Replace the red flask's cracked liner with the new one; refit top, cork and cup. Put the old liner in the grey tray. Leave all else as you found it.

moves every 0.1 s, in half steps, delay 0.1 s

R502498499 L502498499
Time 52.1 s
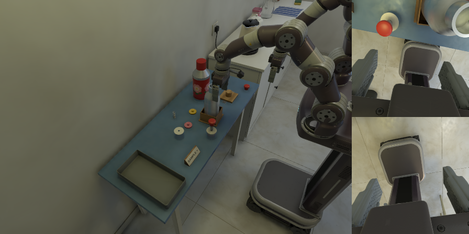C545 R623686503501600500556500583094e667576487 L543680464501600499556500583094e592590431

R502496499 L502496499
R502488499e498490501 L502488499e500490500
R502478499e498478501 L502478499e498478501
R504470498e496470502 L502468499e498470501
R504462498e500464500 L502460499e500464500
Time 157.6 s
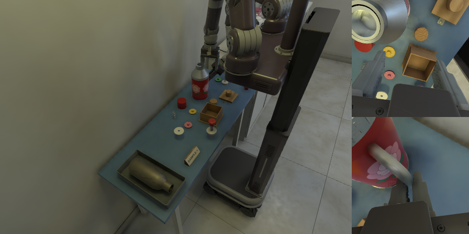C545 R537723560431571487484502599011e574613572 L537680524500600501595500468072e542559495

L527596468499436498500
L520604477500436500500
L513606485500436500500
L508602489502442499500
L506596493503454501500
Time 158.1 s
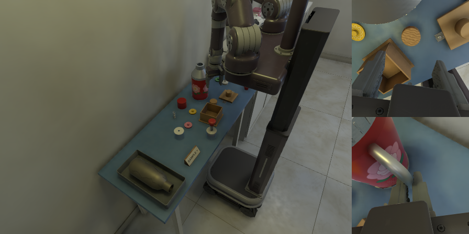C545 R537723560431571487484502599011e574613572 L543708518500600499596500528072e545580503

L503576496503472501500
L501554497503486501500
L501528497e501532488
L501508497
hold
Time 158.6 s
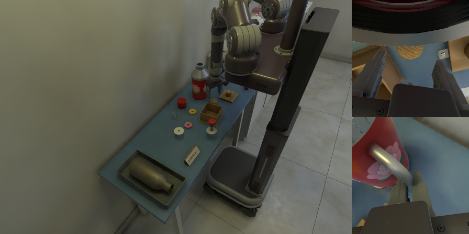C545 R537723560431571487483502599011e574613572 L543724517500600500589500546072e545598505

L500496500500500500500
hold
hold
L500516496
L500536496
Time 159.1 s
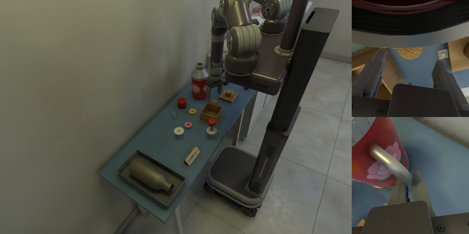C545 R537723560431571487483502599011e574613572 L543724518500600500589500546072e545598505

L500546496
L500548496
L501540497
L501530497
L501522497
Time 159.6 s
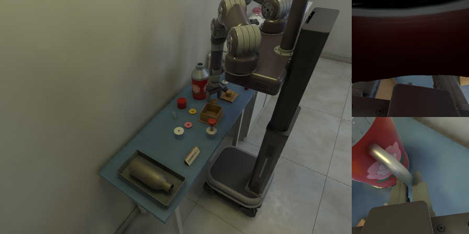C545 R537723560431571487483502599011e574613572 L543736517500600500589500546072e545610504

L501518497
L501510497
hold
L499498498
hold
hold
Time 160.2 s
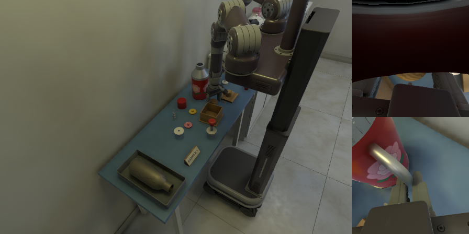C545 R537723560431571487483502599011e574613572 L543740517500600500589500546072e545614504

hold
L501498497500500500460
L501498497500500500460
L501498497500500500460
L501498497500500500490
L501494497500500500490
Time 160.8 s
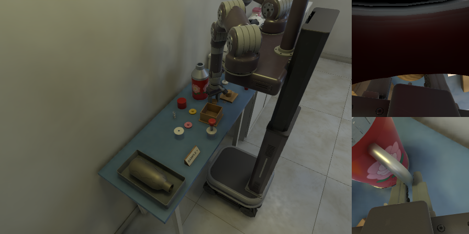C545 R537723560431571487483502599011e574613572 L543739517500600500589500546047e545614504

L499482498502500499490
L499468498
L499454498500500500500
L499438498
L500422500
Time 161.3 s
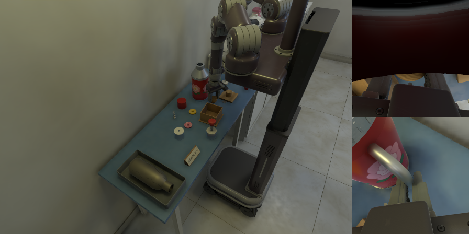C545 R537723560431571487484502599011e574613572 L543731517500600500589500546047e545607504

L498410501
L498402501
L495400504
L494398507
L491398509
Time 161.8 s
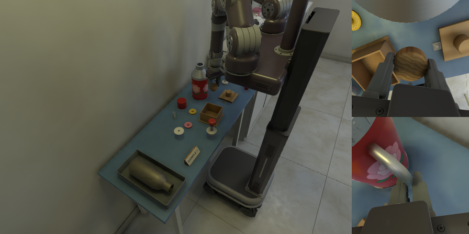C545 R537723560431571487484502599011e574613572 L542706519500600501589500546047e545583503

L486400513
L483402519
L479402525
L472412535
L463424544
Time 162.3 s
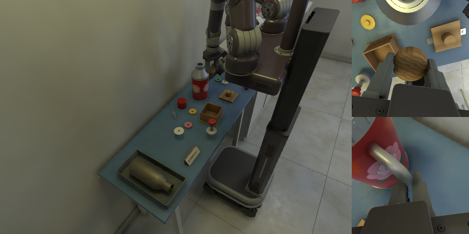C545 R537723560431571487484502599011e574613572 L538679524500600501589500546047e544561496

L455444554
L451468561
L456488556
L465498543
L479502525
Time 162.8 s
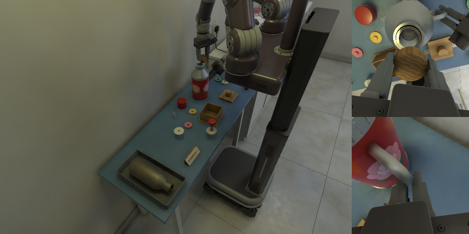C545 R537723560431571487484502599011e574613572 L526669539501600499589500546047e539558497

L493502508
hold
hold
hold
L497504495
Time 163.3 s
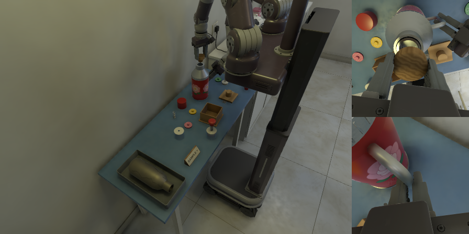C545 R537723560431571487484502599011e574613572 L524670542500600500589500546047e537560498

L495510494
L497516495
L500520496
L501520497
L501516497
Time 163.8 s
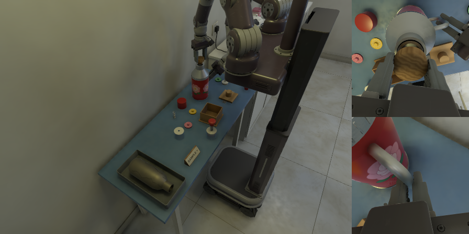C545 R537723560431571487484502599011e574613572 L523674541500600500589500546047e536562499

L501514497
L500514496
L500512496
L501510497
L501510497
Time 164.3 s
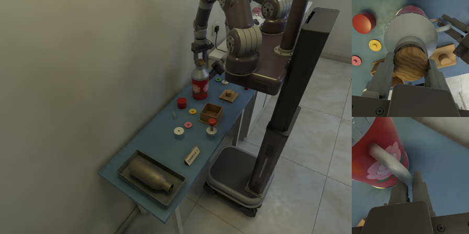C545 R537723560431571487484502599011e574613572 L523678541500600500589500546047e536566501

L500516496
L500522496
L500524496
L502524495
L502524495
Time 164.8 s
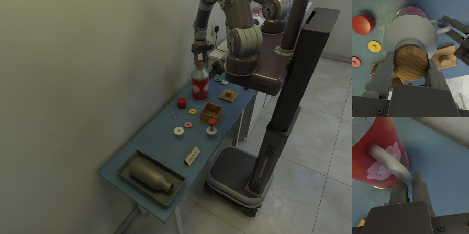C545 R537723560431571487484502599011e574613572 L523680542500600500589500546047e536567502

hold
L501520493
L501510493
L501502493
L502498495
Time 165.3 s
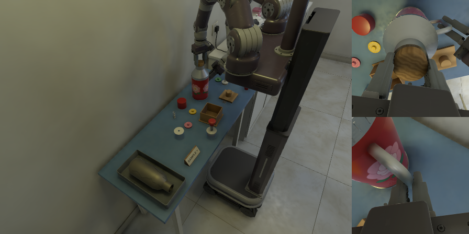C545 R537723560431571487484502599011e574613572 L523680542500600501589500546047e536568502

hold
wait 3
L500498496
hold
hold
L502498495500500500538
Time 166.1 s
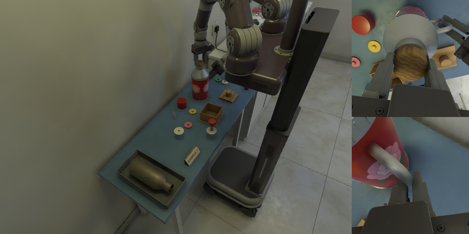C545 R537723560431571487484502599011e574613572 L523680541500600500589500546047e536567501

hold
L501498497
hold
L501496497
L501488497
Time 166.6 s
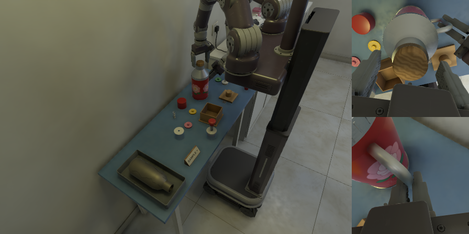C545 R537723560431571487484502599011e574613572 L524680541500600500589500546085e536567501

L500476496
L500464496
L496458495
L481460483
L461466468
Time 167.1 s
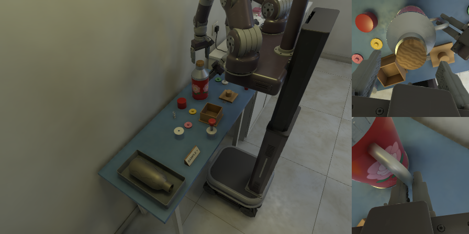C545 R537723560431571487484502599011e574613572 L523672541500600500589500546085e536562499

L439478454
L423492443
L420514443
L425536444
L439562454
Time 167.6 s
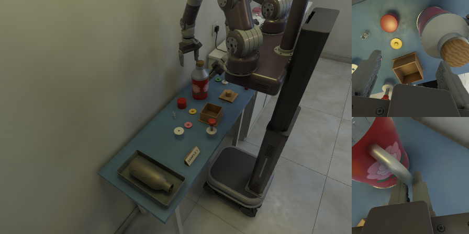C545 R537723560431571487484502599011e574613572 L504671528501600501589499546085e526558492

L450580464
L462594471
L474600477
L483602483
L488602488
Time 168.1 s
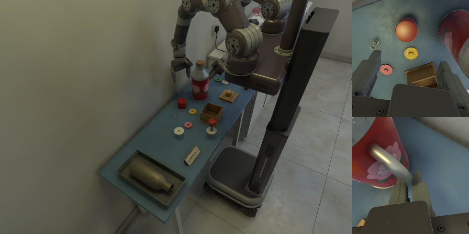C545 R537723560431571487483502599011e575613572 L493695520501600500589499546085e514575493

L494598492
L497590493
L497574495
L500554496
L501528497
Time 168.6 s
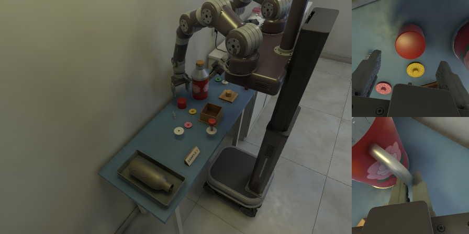C545 R537723560431571487483502599011e575613572 L491718519501600500589499546085e510597495

hold
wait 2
L501500497
hold
hold
L502500499
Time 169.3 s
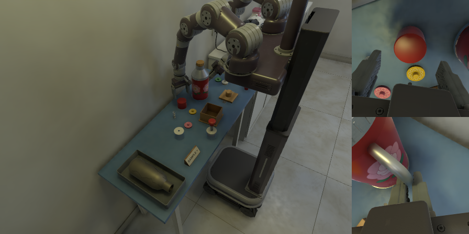C545 R537723560431571487483502599011e575613572 L491721519500600500589500546085e510601495

hold
L499498498
hold
hold
L502520495
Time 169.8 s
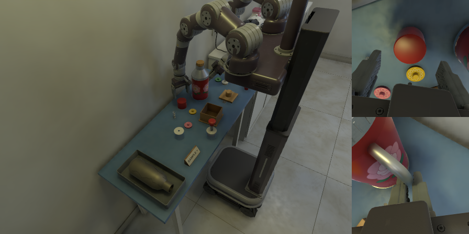C545 R537723560431571487483502599011e575613572 L491721519500600500589500546085e510601495

L502544495
L500558496
L500564496
L503556496
L503544496
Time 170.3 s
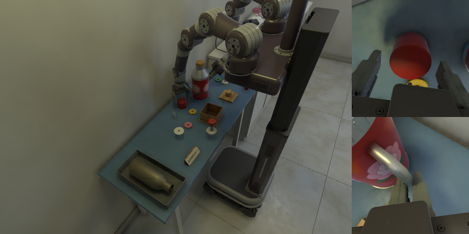C545 R537723560431571487483502599011e575613572 L491735519501600500589499546085e511614494

L501532497
L501522497
L501510497
hold
hold
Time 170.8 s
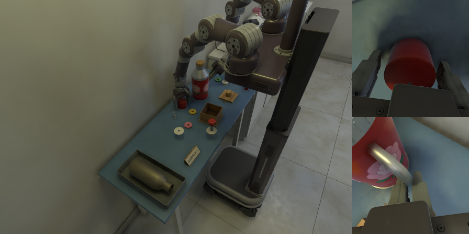C545 R537723560431571487483502599011e575613572 L492741519500600500589500546085e512623493

L501500497500500500476
hold
hold
L501498497500500500496
L501496497
L501486497
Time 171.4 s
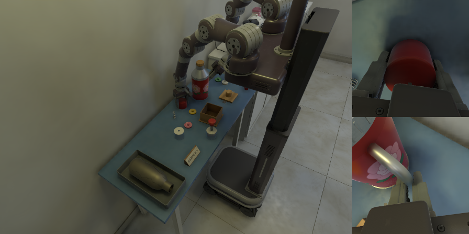C545 R537723560431571487483502599011e575613572 L492742519500600500589500546062e512623493

L499472498
L499454498
L501438497500500500500
L502418499
L503402501
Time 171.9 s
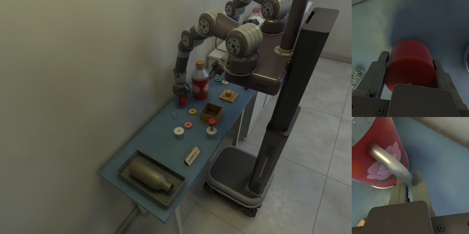C545 R537723560431571487483502599011e575613572 L492732519500600501589500546062e511613494

L505394502
L508390503
L512388507
L516390510
L521392512
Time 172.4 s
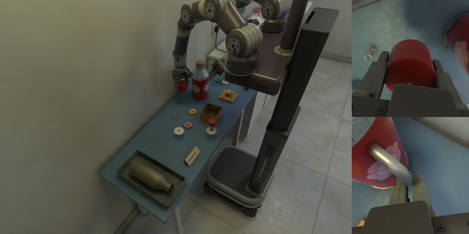C545 R537723560431571487484502599011e574613572 L493704520500600501589500546062e513585494

L527392516
L535396523
L542402529
L555416538
L569432547
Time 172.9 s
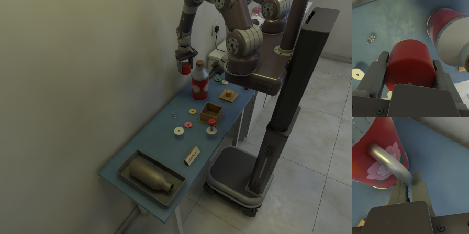C545 R537723560431571487484502599011e574613572 L502676526499600500589500546062e523562492

L578458554
L579480556
L564500543
L545508530
L524508513
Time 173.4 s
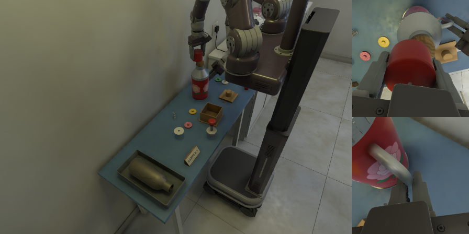C545 R537723560431571487484502599011e574613572 L520667540499600499589501546062e535557496

L508502503
hold
hold
hold
hold
L502508495
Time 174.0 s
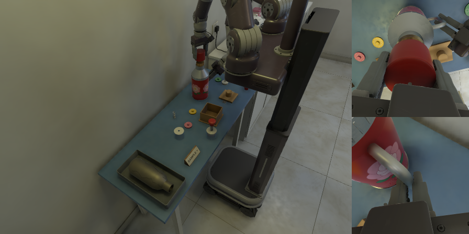C545 R537723560431571487484502599011e574613572 L523668542500600500589500546062e537558498

L502518495
L501526497
L501526497
L500524496
L500518496
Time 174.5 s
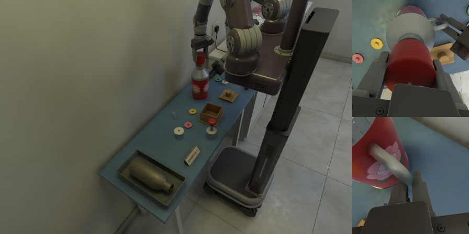C545 R537723560431571487484502599011e574613572 L523673542500600500589500546062e536562500

L501514497
L501512497
L501512497
L501512497
L501514497
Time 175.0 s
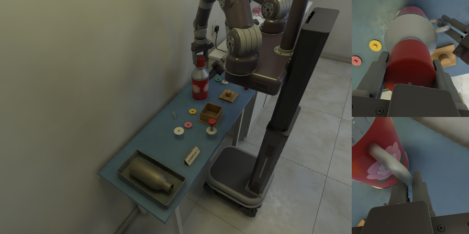C545 R537723560431571487484502599011e574613572 L523678542500600500589500546062e536566501

L500514496
L500514496
L501516497
L501514497
L501510497
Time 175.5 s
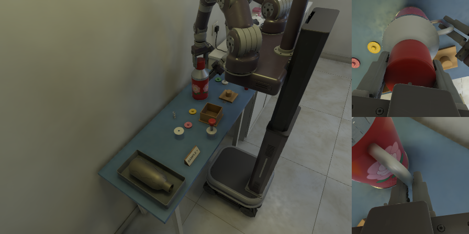C545 R537723560431571487484502599011e574613572 L523683542500600500589500546062e535569503

L500506496
hold
hold
R501498497503500501529 L500500496500500500522
hold
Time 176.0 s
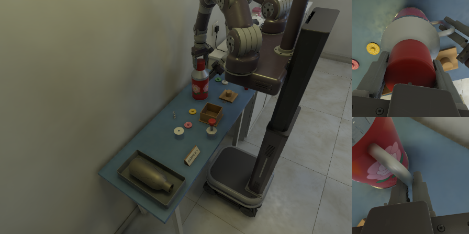C545 R537723560431571487484502599011e574613572 L523684542500600500589500546062e535570503

R499498498500500500500
hold
R505494497 L501492497
R513486500503500501500 L501482497
R519480502 L501472497
